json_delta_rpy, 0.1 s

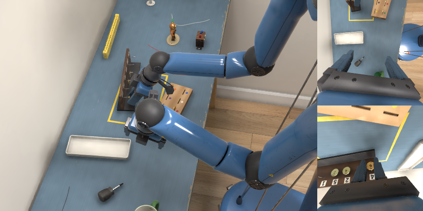R 564 -307 55, 50 -4 -86, 9 100 0, 24. L 505 -17 227, 13 -31 -94, -91 34 -23, 94. Base. Camera 412 775 1401, 3 -61 -79, -100 2 -6

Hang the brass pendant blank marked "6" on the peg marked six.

{"right": {"position": {"x": -3.8, "y": -0.3, "z": 0.2}, "grip": 0.00}}
